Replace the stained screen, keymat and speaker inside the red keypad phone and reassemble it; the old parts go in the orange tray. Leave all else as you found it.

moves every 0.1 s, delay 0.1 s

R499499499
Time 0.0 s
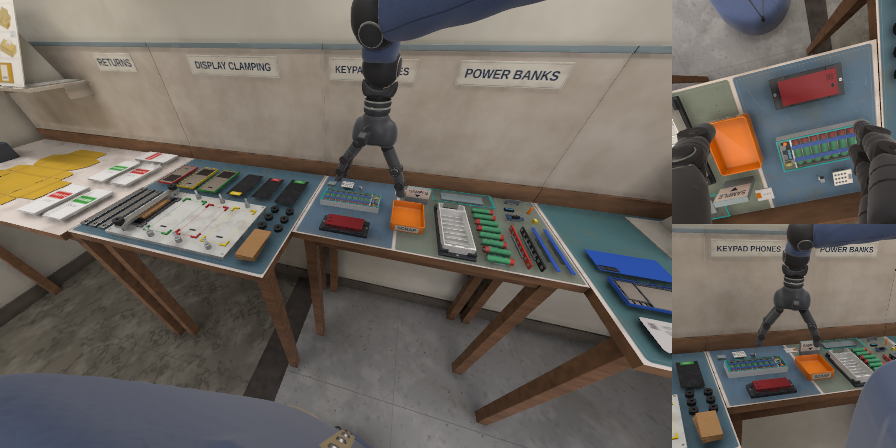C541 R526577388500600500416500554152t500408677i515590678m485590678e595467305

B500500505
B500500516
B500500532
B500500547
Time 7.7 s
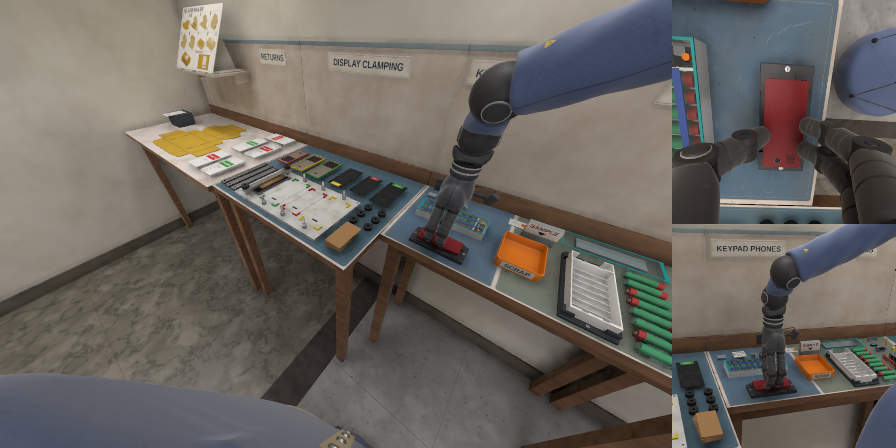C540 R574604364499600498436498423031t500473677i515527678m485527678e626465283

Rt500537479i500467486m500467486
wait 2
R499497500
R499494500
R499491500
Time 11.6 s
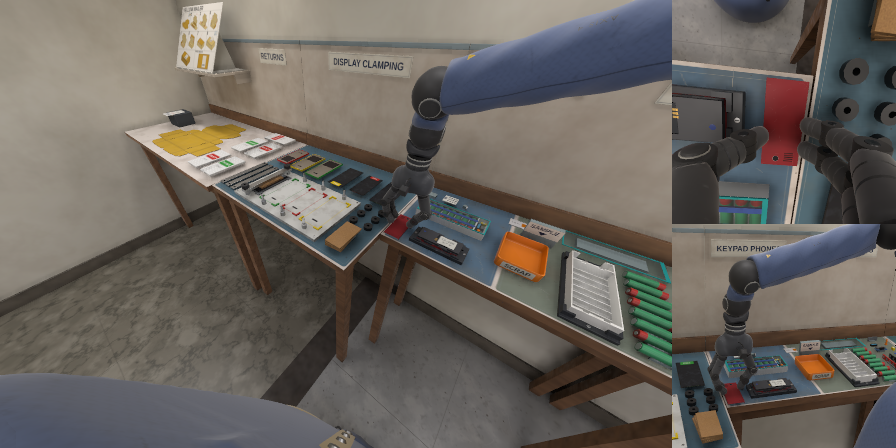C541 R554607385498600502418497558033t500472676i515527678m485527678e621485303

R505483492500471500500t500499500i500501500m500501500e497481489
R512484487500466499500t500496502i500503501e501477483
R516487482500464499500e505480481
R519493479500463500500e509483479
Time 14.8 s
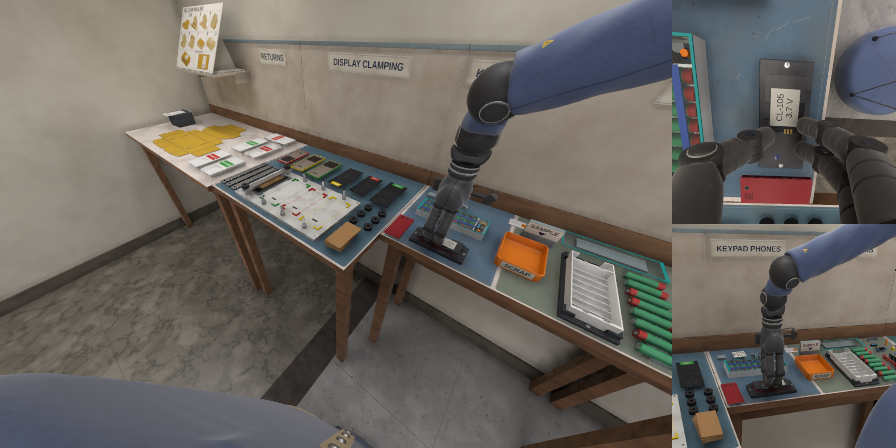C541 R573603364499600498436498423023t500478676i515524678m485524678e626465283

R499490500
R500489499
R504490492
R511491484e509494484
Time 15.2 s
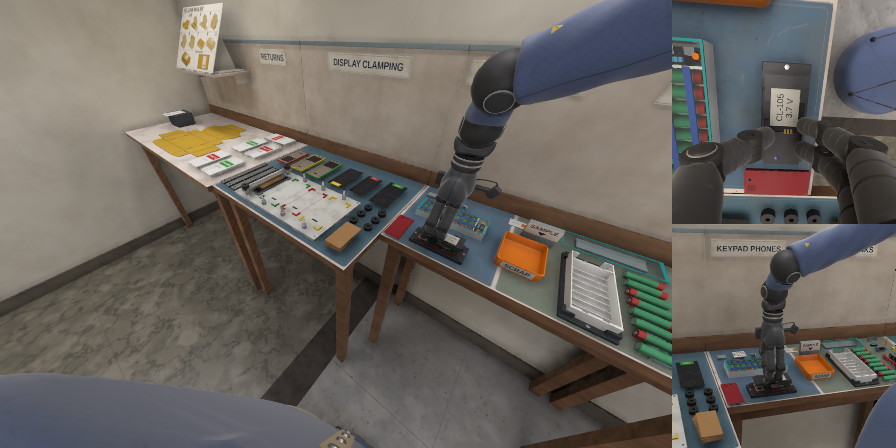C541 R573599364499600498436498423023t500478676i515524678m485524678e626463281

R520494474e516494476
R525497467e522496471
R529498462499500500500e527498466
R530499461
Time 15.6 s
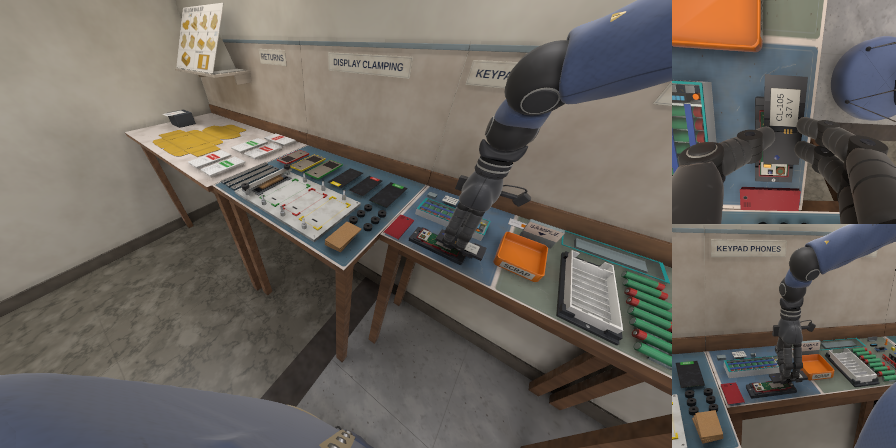C540 R583597353498600499436498423023t500478676i515524678m485524678e632460270

R527505464e536515471
R523511470e536522478
R515517480
R506517490
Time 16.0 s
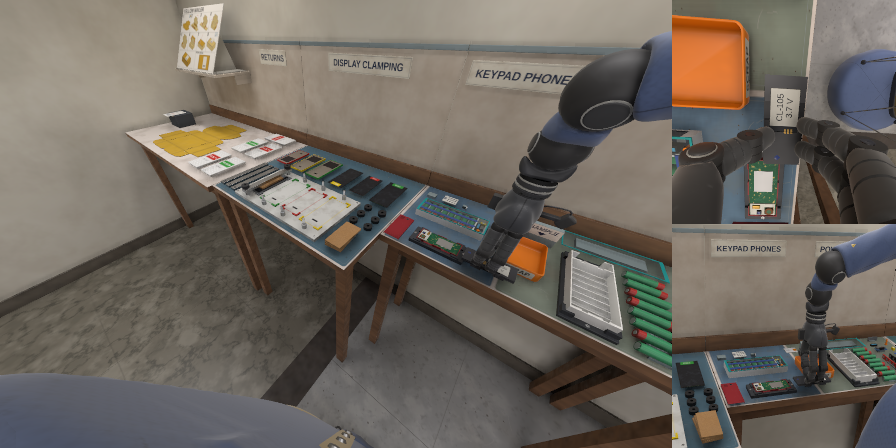C540 R594601339498600498436497423023t500478676i515524678m485524678e646464257

R500513497
R499508499
R499504499
R499502500t500538478i500468485m500468485
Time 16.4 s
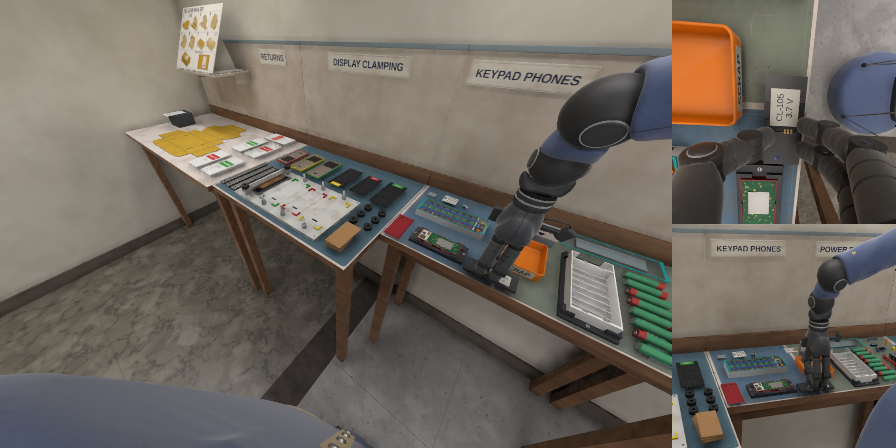C540 R595606337498600497436497423023t500478676i515524678m485524678e649468258

Rt500529485i500475489m500475489
Rt500510495i500490496m500490496
Rt500496500i500501499m500501499
Rt500494501i500503500m500503500
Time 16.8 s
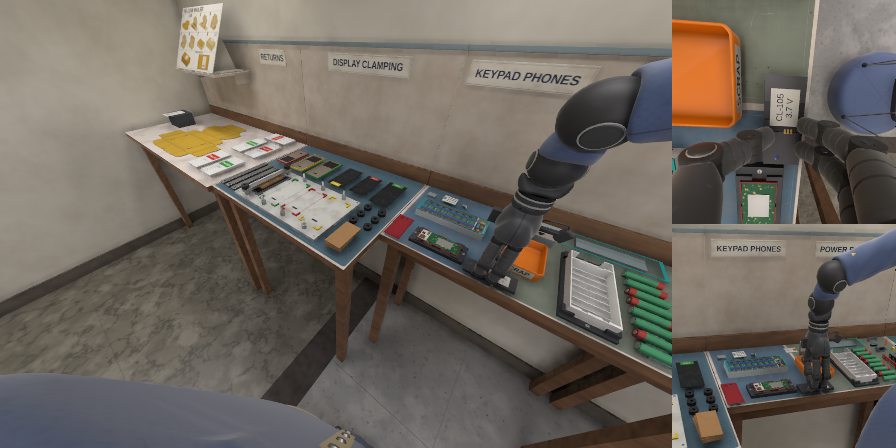C540 R595607337498600497436497423024t500477676i515524678m485524678e649469258

Rt500494501
Rt500496501
Rt500499500i500501500m500501500
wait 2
R498493500t500505500i500495500m500495500
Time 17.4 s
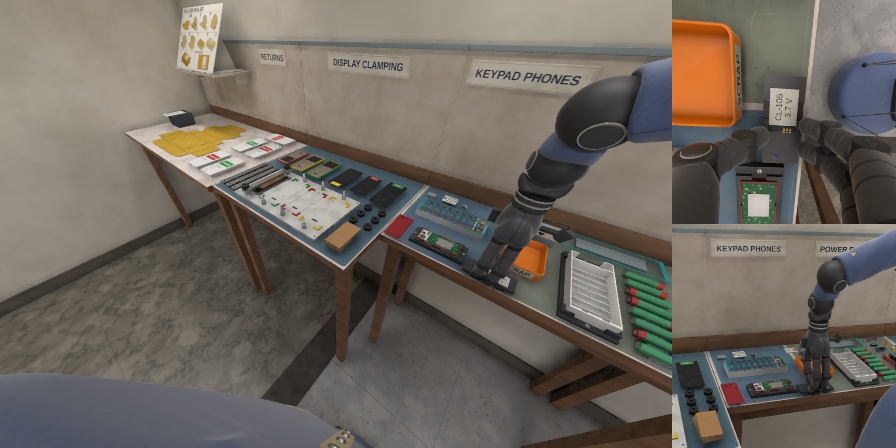C540 R595607337498600497436497423032t500472677i515526678m485526678e649469258

R496486503
R489483512501499500500t500505500i500495500m500495500
R482484521t500505500i500495500m500495500e484492515
R475489531501500499500t500501500i500499500m500499500
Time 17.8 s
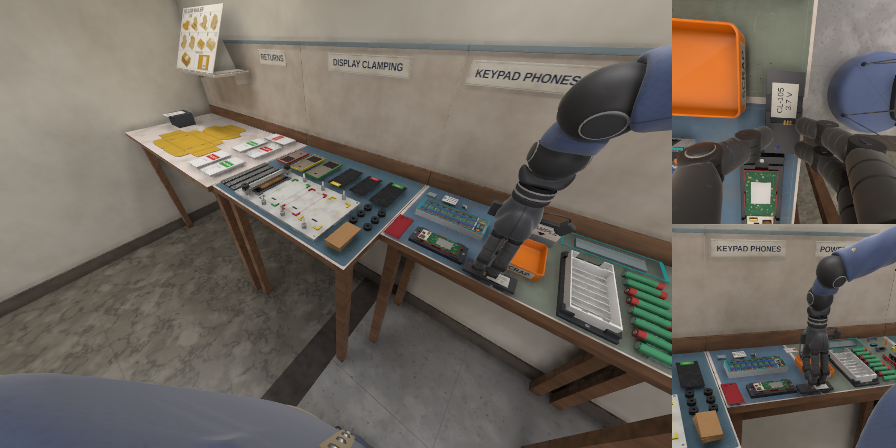C540 R593603339498600498437497423023t500476677i515522678m485522678e647467259

R470495537t500510496i500492497m500492497
R471501535501500499500t500502500i500498500m500498500
R477503530t500511496i500491497m500491497e481505529
R484504520t500518492i500485495m500485495e487504520
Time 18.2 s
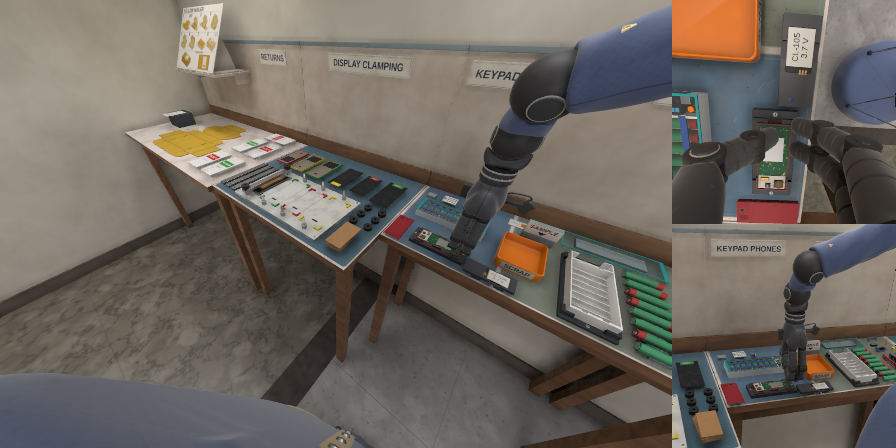C540 R582601353500600499437499423011t500483675i515516677m485516677e637466272

R489506511t500503500i500498500m500498500
R495504504t500491504i500507503m500507503
R498501501501500500500t500487506
Ri500506502m500506502
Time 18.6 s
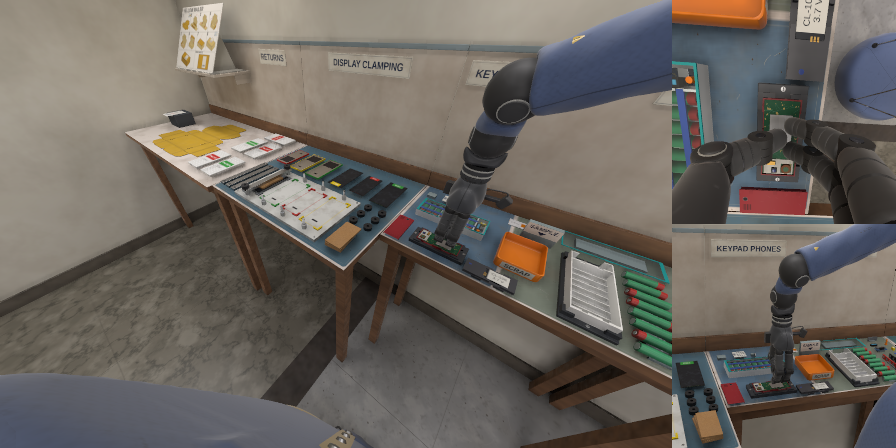C541 R578603359500600499437499423000t500489674i515512676m485512676e633467278

hold
hold
R499502500
R500505500
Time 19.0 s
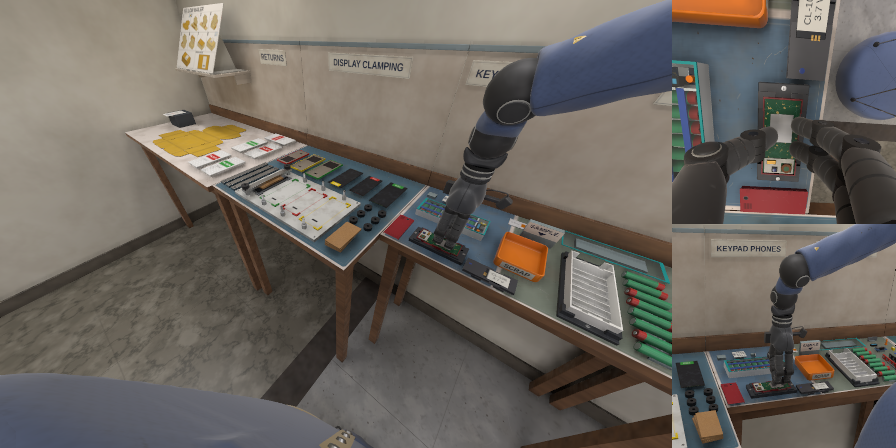C540 R578603360500600500437500423014t500481677i515517678m485517678e633467278

R500507500
R499506500
hold
hold
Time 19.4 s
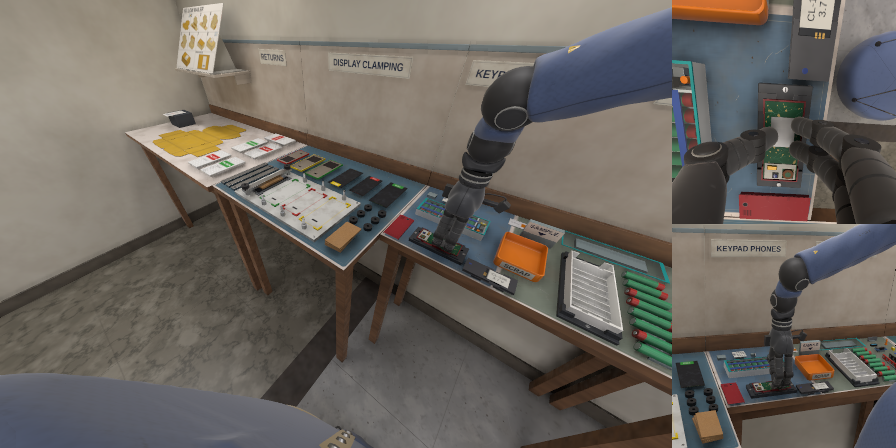C540 R578606360500600500436500423013t500482676i515517678m485517678e634469279

Rt500504500i500496500m500496500
Rt500502499i500498499m500498499
Rt500505499i500496499m500496499
Rt500507497i500494498m500494498
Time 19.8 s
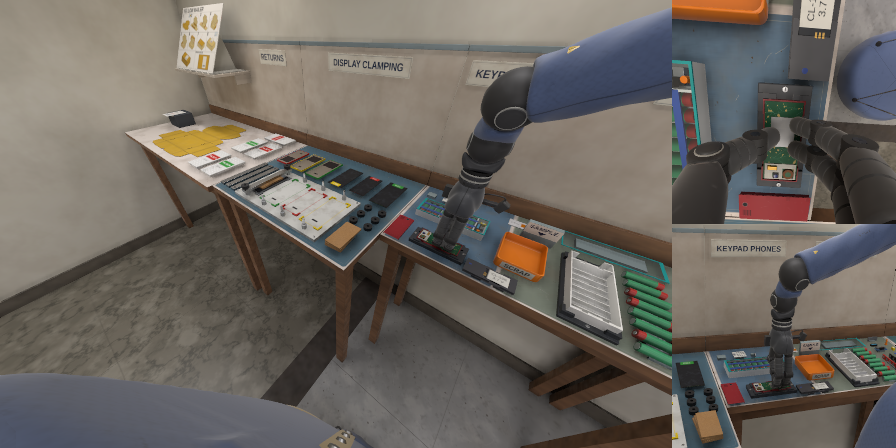C540 R578606360500600500437500423009t500484676i515515678m485515678e634469279

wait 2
R499498499
R499496499
R499494500
R498492501500501500500
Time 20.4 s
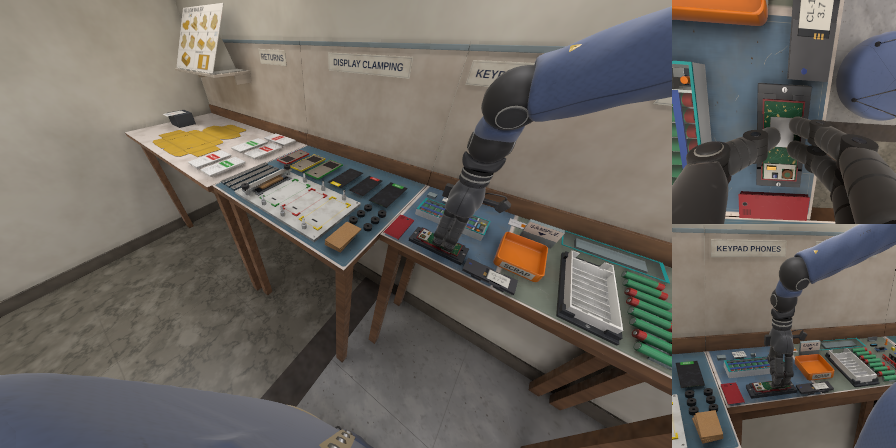C540 R578605360500600500437500423008t500484676i515515678m485515678e634469279

R498488505500507500500
R498485513500515500500
R498489526500523499500e491505514
R497495538500529499500e487511524
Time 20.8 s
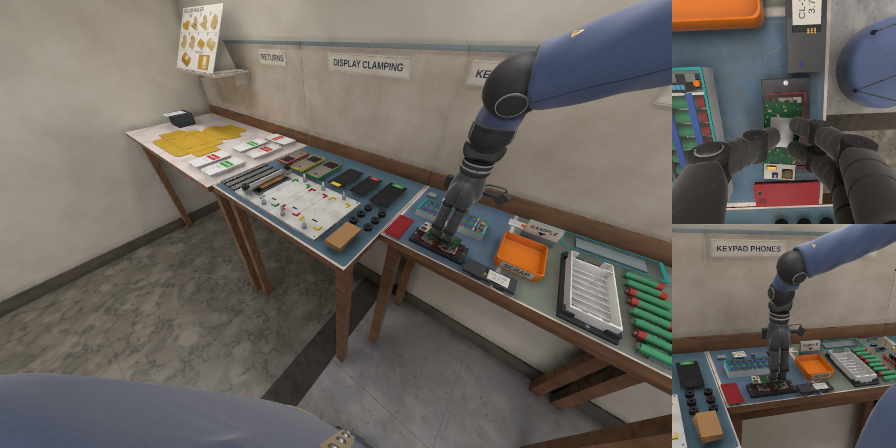C540 R578600364499600500426500433008t500484676i515515678m485515678e633468279

R496499547500533500500e486517530
R497499551500536500500
R498499552500537499500
R497499552501538499500
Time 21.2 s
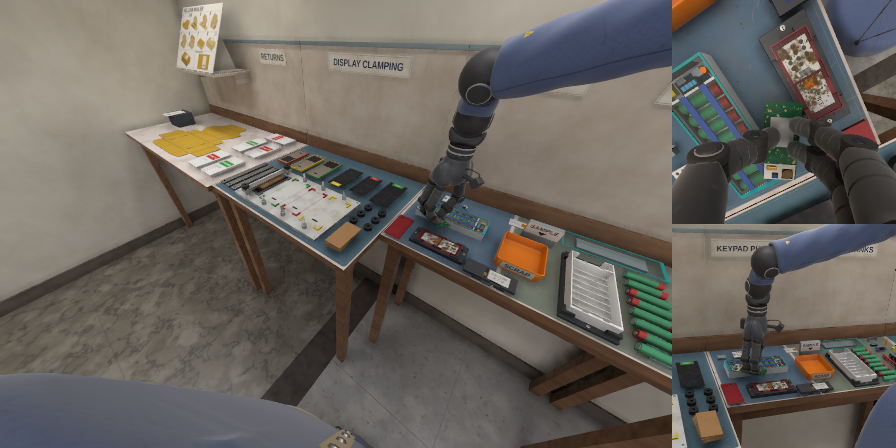C541 R577600384500600499403499477008t500484676i515515678m485515678e627474291

R496499552501538499500e479524533
R496499552501537499500e474524534
R496499552501535499500e471526535
R497500551501531499500e469527534
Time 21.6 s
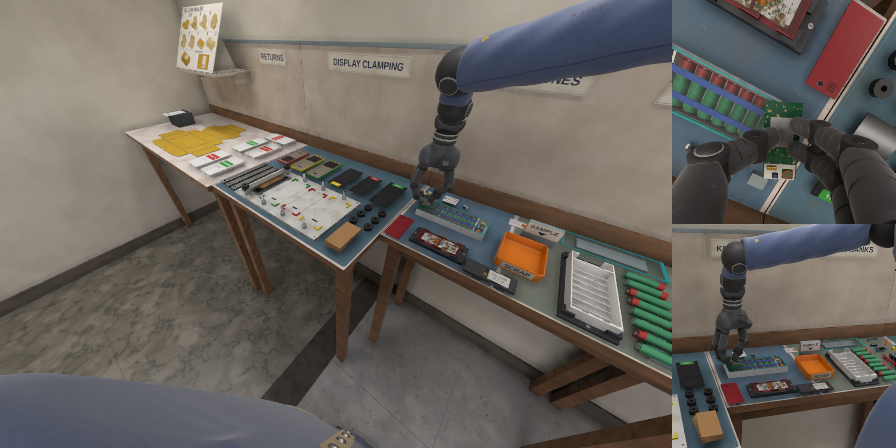C541 R576600406500600499405500532008t500484676i515515678m485515678e617484305

R498505546501526499500e469528532
R497511538501519499500e472529528
R498516523501510499500e484524518
R499518509e495517510
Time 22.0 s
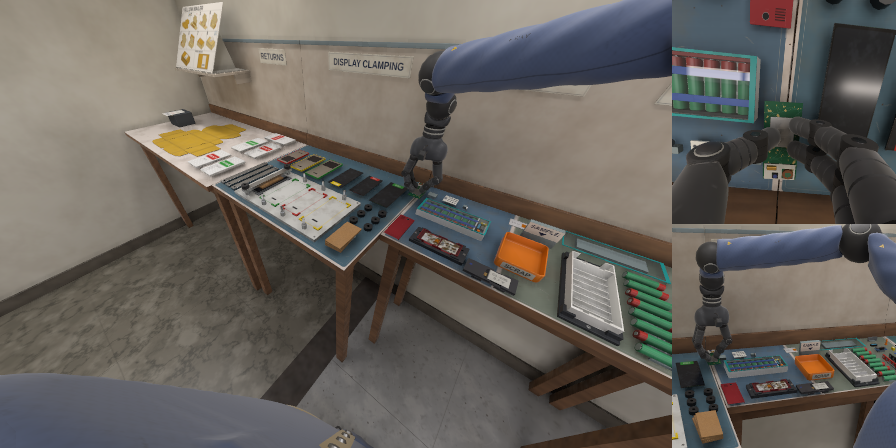C541 R576603424500600499422500562008t500484676i515515678m485515678e604495318

R500514502e501511504
R499509500501500500500
R499504499
R499502499t500506498i500495498m500495498
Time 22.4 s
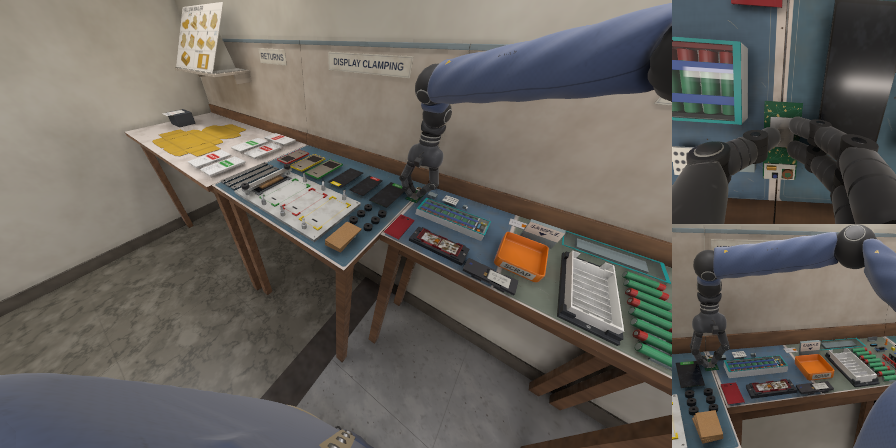C541 R576609426500600500423500564008t500484676i515515678m485515678e603499321

Rt500504499i500497499m500497499
Rt500500499i500500499m500500499
Rt500497500i500502500m500503500
Rt500496501i500503501
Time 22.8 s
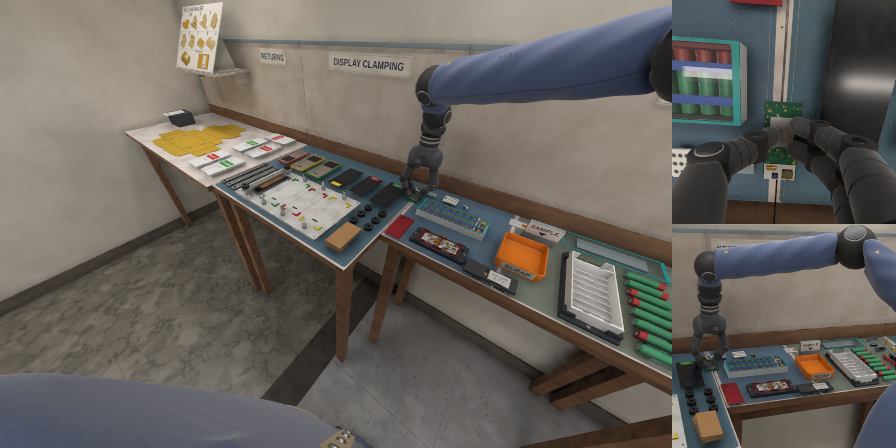C541 R576610425500600500423500563008t500484676i515515677m485515677e604500321

Ri500503501
hold
R499498500500499500500t500494501i500504500m500504501
R499492499500492500500t500494501
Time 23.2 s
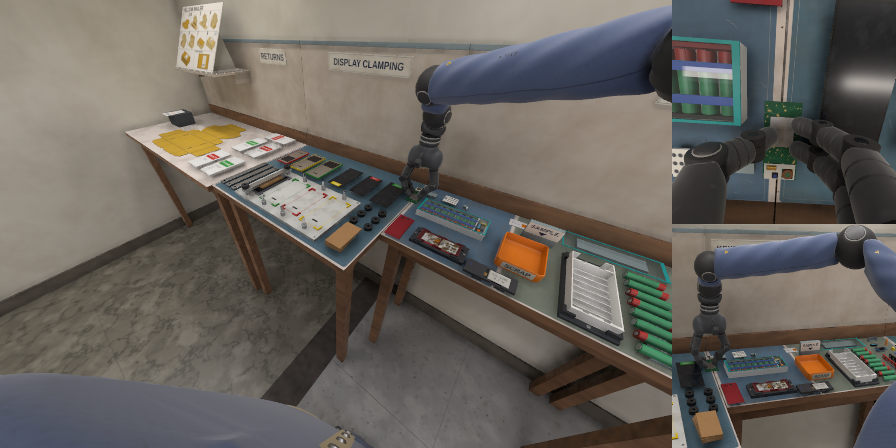C541 R576609425500600500423500563014t500482676i515518678m485517678e604500321

R499485496500485501500t500495500m500503500
R498479488499477501500t500499500
R498477477498471501500t500501500
R498482464498467501500t500502500e510470479
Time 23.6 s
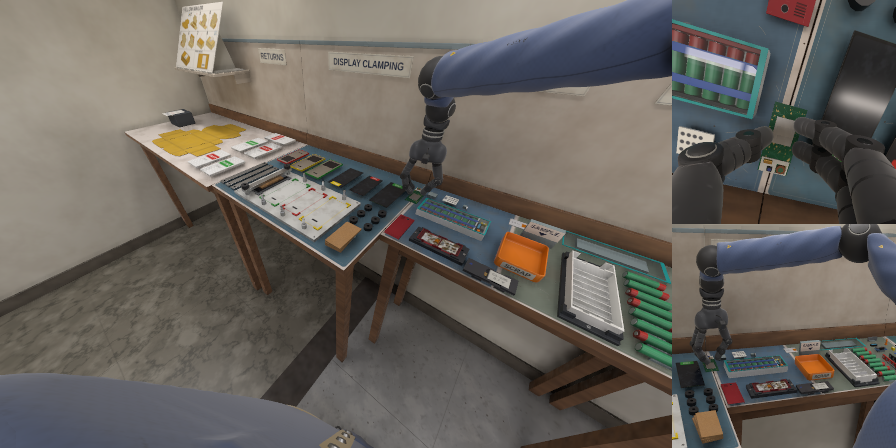C541 R575603422499600499409500541022t500476677i515521678m485521678e604495318

R497491454498464501500e516470475
R496497449497463501500e516473475
R496498448497462501500e513475476
R496499449496462501500e509475476
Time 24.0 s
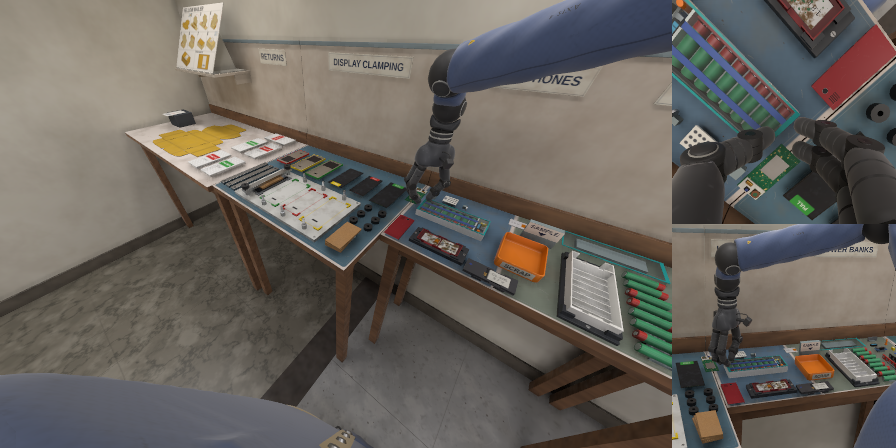C541 R574600403500600496401499489020t500478677i515521678m485521678e610481308

R496499448496463500500
R496499448497463499500
R496499449497463499500
R496500454497465499500e496477481
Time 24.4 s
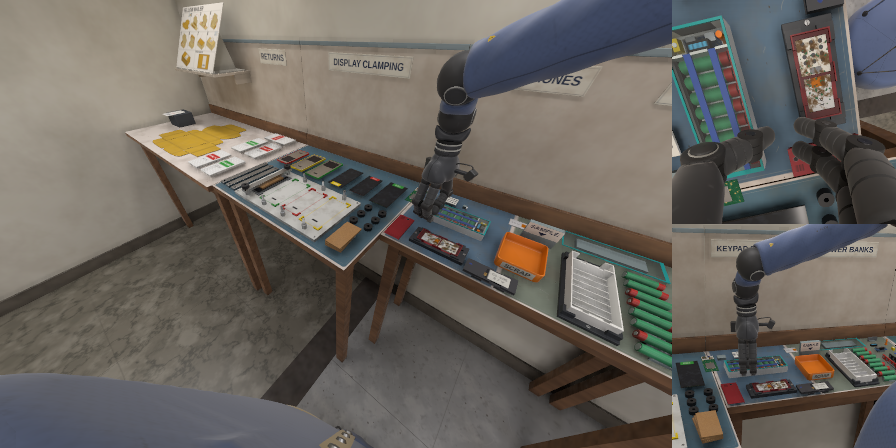C541 R573600381504600493421498438020t500478677i515521678m485521678e613469296

R496502462497468499500e493481485
R497505474497474499500e493488493
R498507484498481499500e494495499
R498505493499490499500
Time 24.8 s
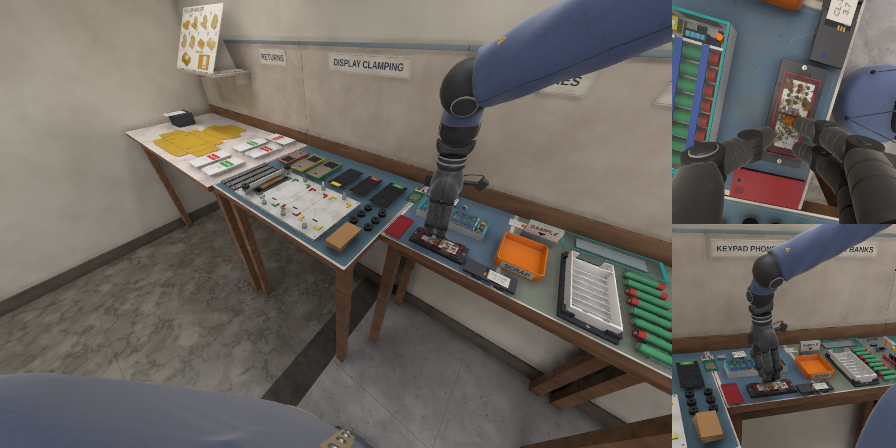C540 R573602367509599492455497411020t500478677i515521678m485521678e612460289

hold
hold
R498502500
R498507500
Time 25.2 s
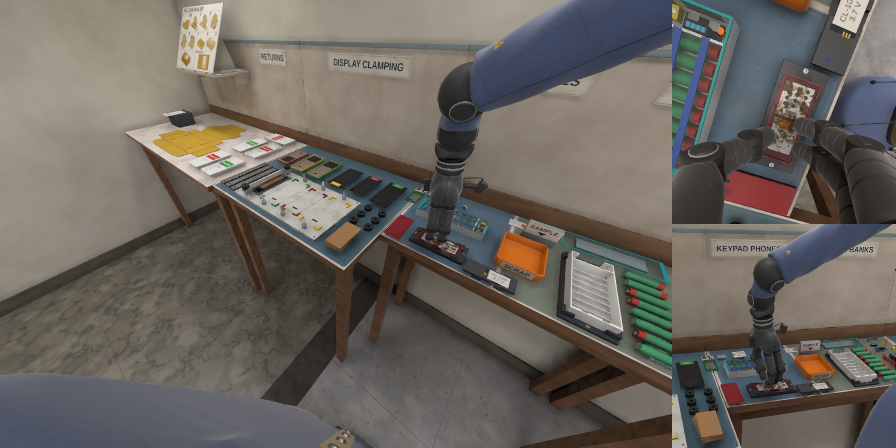C541 R572603366510599492460497408020t500478677i515521678m485521678e610459289

R498508500
R499506499
R499503499
hold
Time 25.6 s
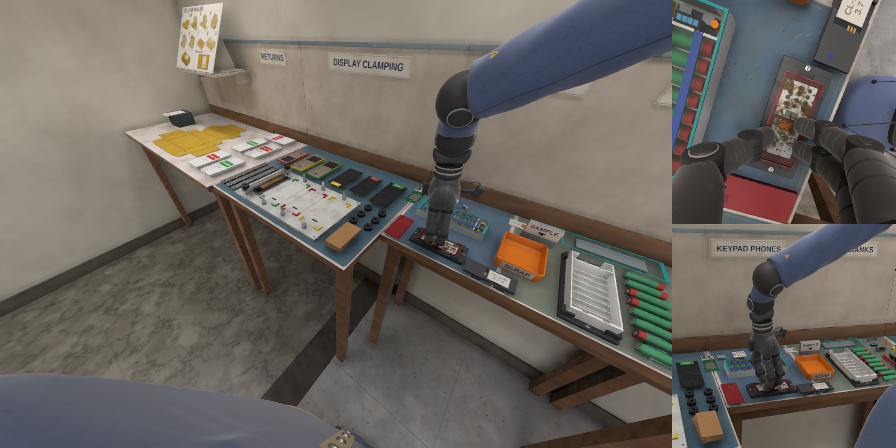C541 R572606366510599492460496408020t500478677i515521678m485521678e611461291

Rt500505500i500496500m500496500
Ri500495500
Rt500506500i500495500m500496500
Rt500501500i500499500m500499500
Rt500503498i500499499m500498499
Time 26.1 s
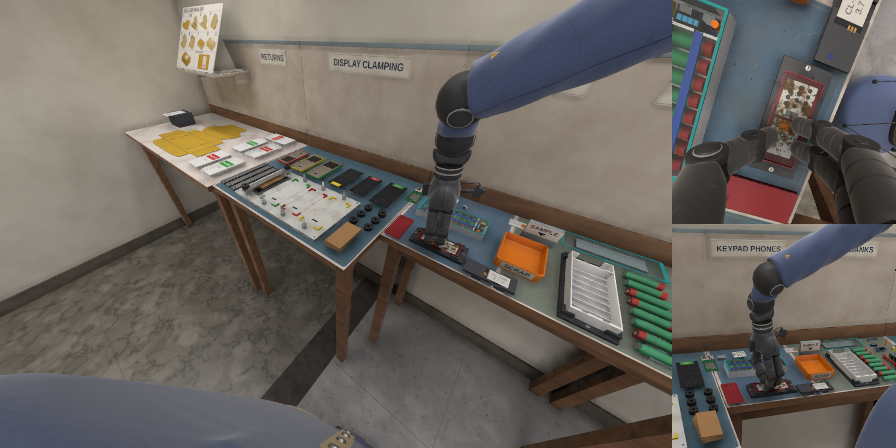C541 R572606366510599492460497408013t500482677i515517678m485519678e611461291

Rt500506497i500497498m500495498
Rt500508497i500496498m500494498
hold
Rt500507497
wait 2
R498498499
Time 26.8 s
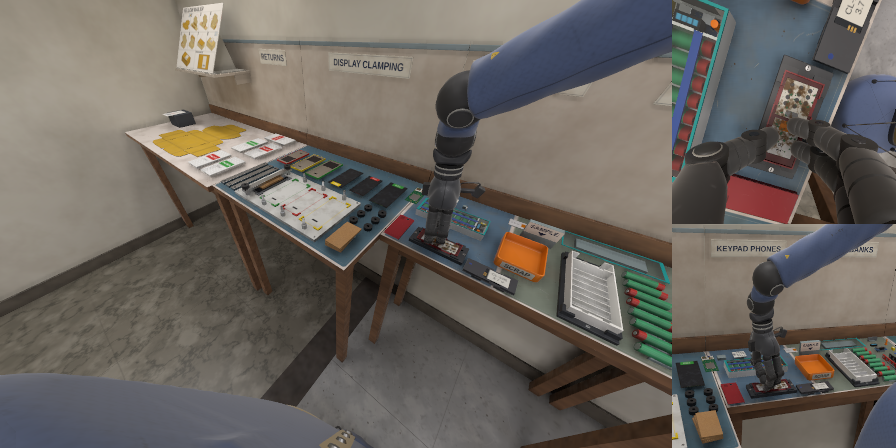C541 R572606366510599492460496408011t500482676i515513676m485519678e611461291

R498496499
R499493500
R499491499
R503486498500501500500
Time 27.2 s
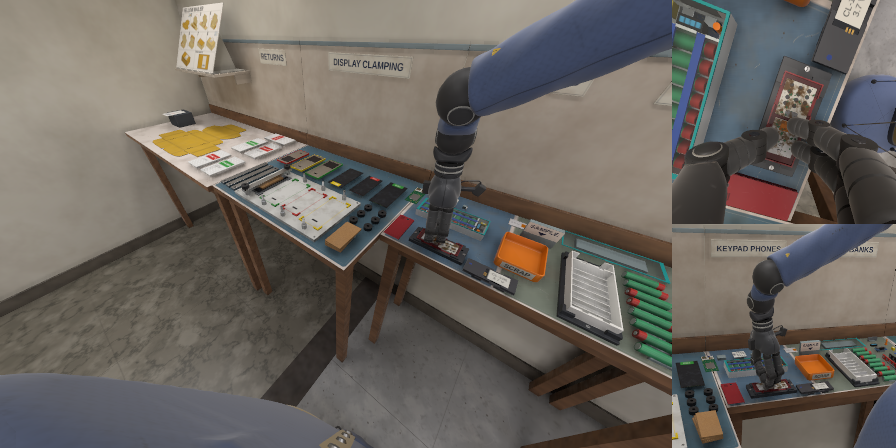C541 R572605366510599492460497408011t500483676i515513676m485520679e611461290

R509483497500502500500
R522484494500502500500e510493485
R534488491500502500500e519497481
R544493488500503500500e537509481
